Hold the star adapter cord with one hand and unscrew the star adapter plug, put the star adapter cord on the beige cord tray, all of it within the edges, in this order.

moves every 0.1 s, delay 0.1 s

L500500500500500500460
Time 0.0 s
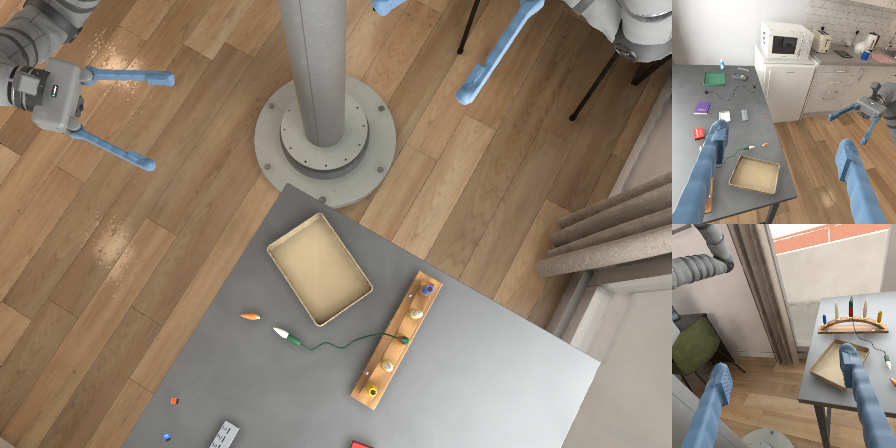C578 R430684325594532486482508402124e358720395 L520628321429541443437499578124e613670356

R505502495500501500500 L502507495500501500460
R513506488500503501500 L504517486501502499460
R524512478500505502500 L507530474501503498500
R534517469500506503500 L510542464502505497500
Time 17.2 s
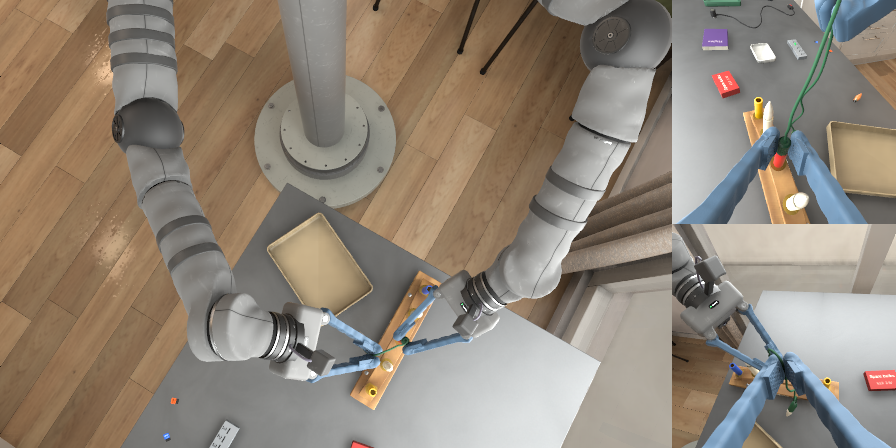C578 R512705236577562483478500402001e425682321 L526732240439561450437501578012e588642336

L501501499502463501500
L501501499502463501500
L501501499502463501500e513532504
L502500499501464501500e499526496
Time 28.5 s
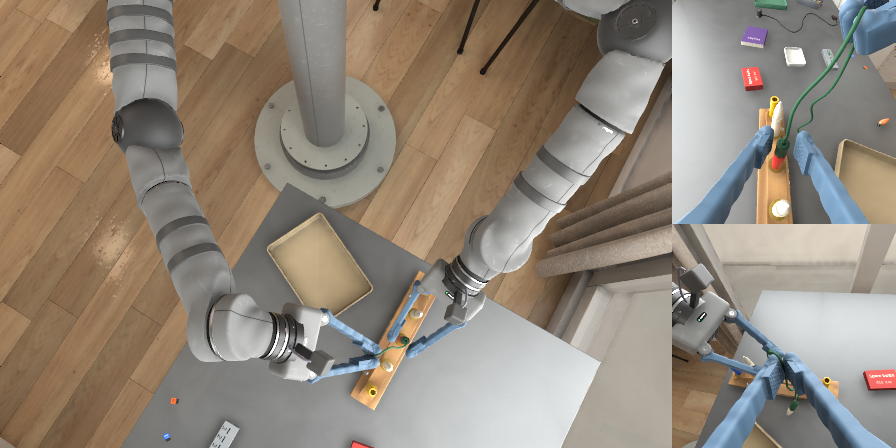C578 R512705236577562483478500402001e425682321 L525731239442560445432501573025e588642335

L501503506502539498500
L501502506501528499500
hold
hold
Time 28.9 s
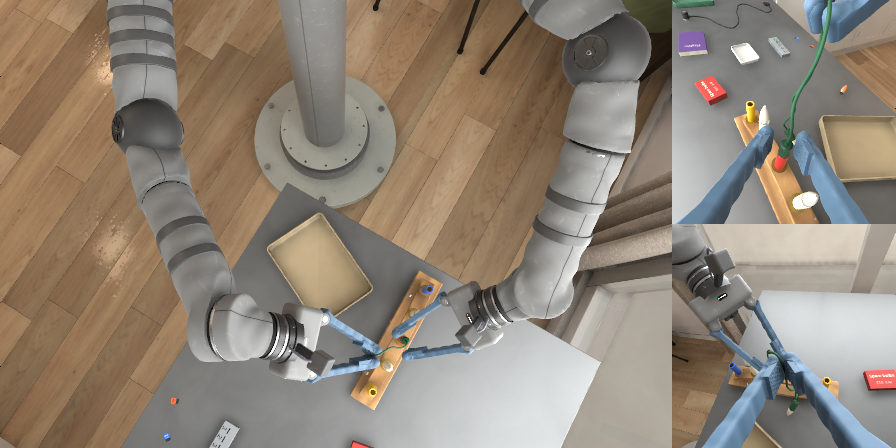C578 R512705236577562483478500402001e425682321 L526731240426561472464500593025e580651331

L500500502500503500500
hold
hold
hold
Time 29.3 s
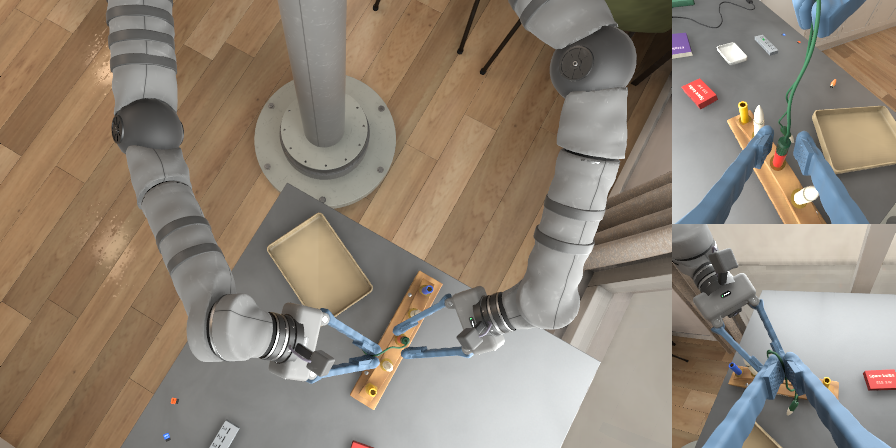C578 R512705236577562483478500402001e425682321 L526732241425561475468500595025e580651330

L500500500500500500475
hold
hold
hold
hold
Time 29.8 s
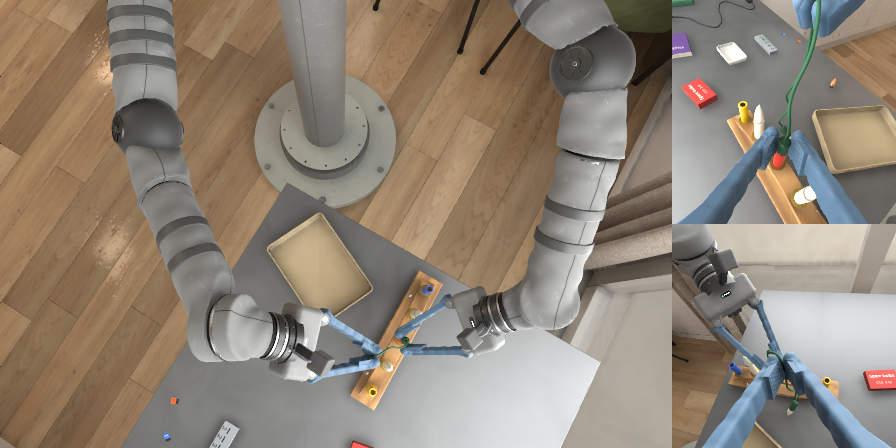C578 R512705236577562483478500402001e425682321 L526732241425562475468500595012e580652330

L499500500500495500500
L500500499500487500500
L500500498500478500500
L500500498500470500500
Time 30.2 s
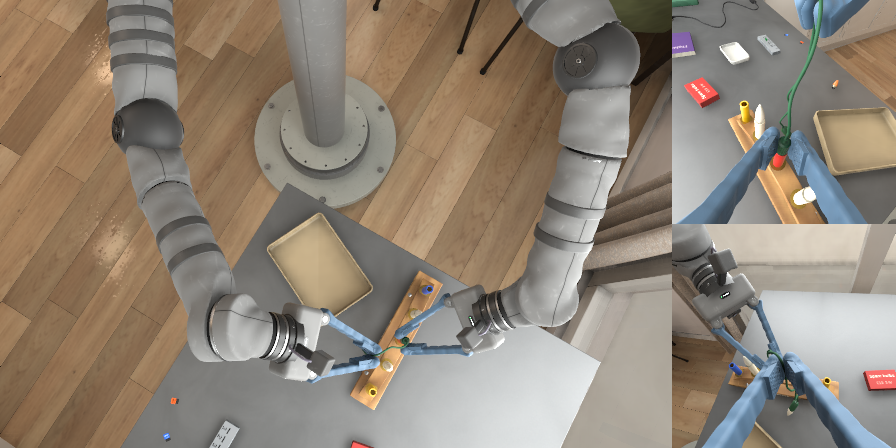C578 R512705236577562483478500402001e425682321 L526732241427561469461500592012e583647332

L501500498500466500500
R500500499 L501500498501463500500
L501500498501463500500
L501501499502463500500
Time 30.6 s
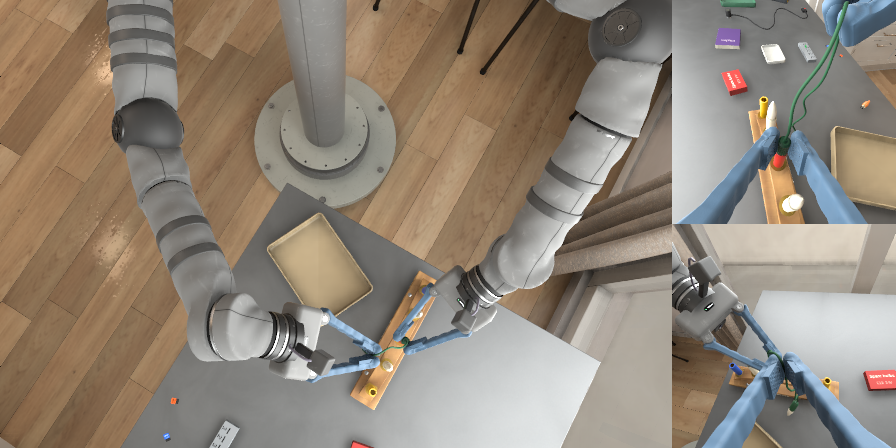C578 R512705236577562483478500402001e425682321 L526732240444561444430501572012e591642338

L501501499502463501500
L501501499501463501500
L501500499501464501500
R500500500 L500501499501466502500e481512487
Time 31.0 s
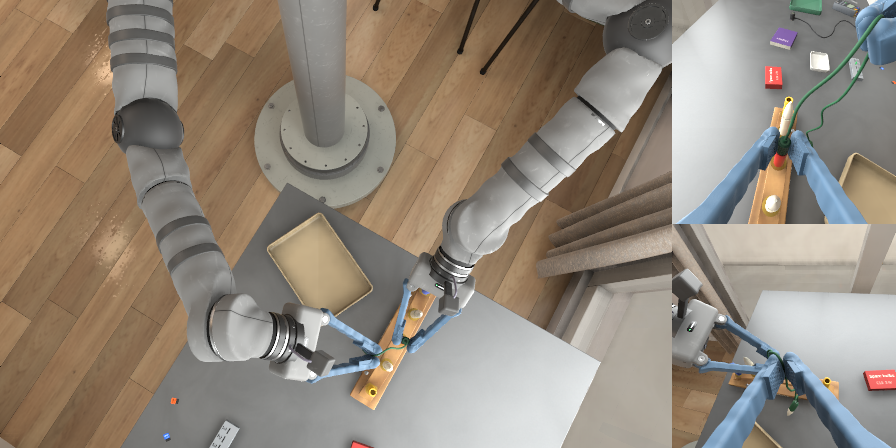C578 R512705236577562483478500402001e425681321 L527732240471562427407502538012e596651339

L500501500501467502500e458481477
R499500500 L501500499500466502500e445470473
L502500499499464501500e438473473
R499500500 L502500499499462501500e438486476
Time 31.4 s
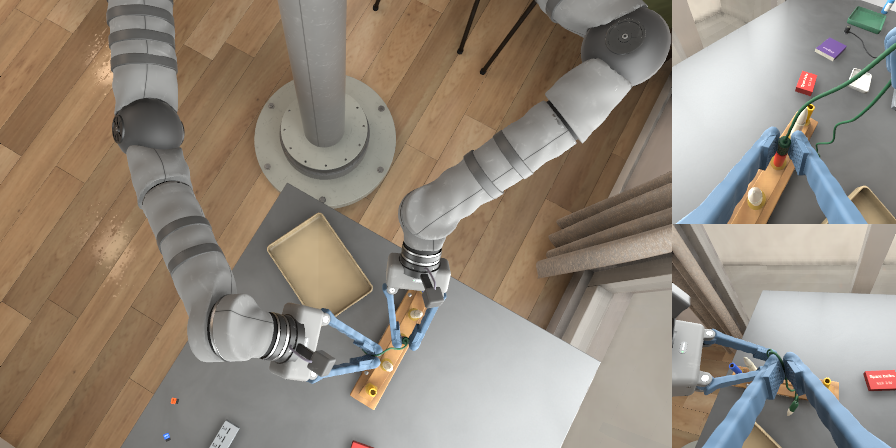C578 R512705236577562483478500402001e425681321 L527732240499562422400501502012e582645332

L502500500499462501500e439496479
L502500500499461501500e439503482
L502500500499462501500e439507485
L503499500499461501500
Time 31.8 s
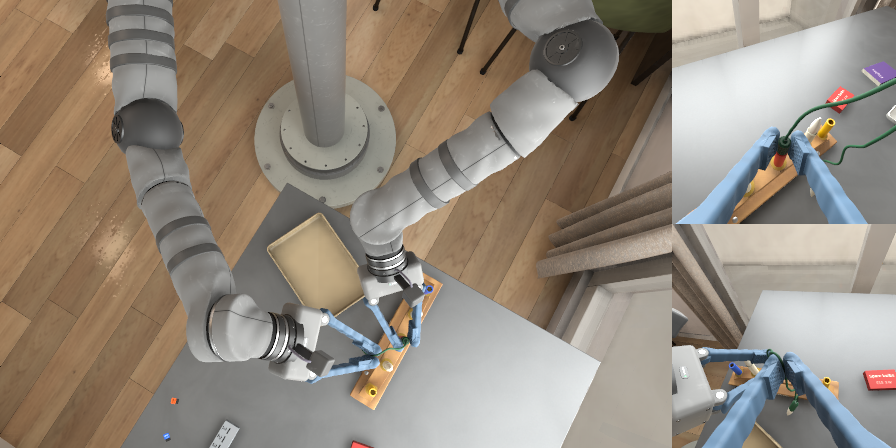C578 R512705236577562483478500402001e425681321 L528731240531562428408501462012e563645326

L502499501499463501500
L502498501499467501500
L501497501499474501500
L501497501499484501500
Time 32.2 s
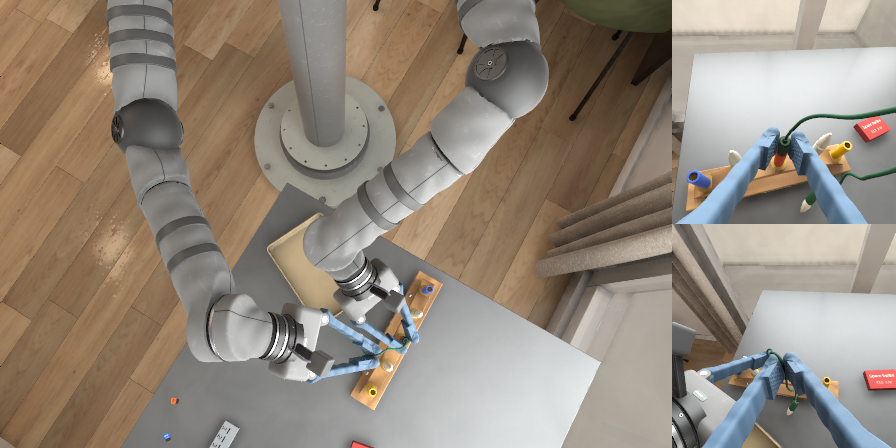C578 R512705236577562483478500402001e425682321 L528731240556562445429501429012e545650323

hold
L501497500499497500500
hold
hold
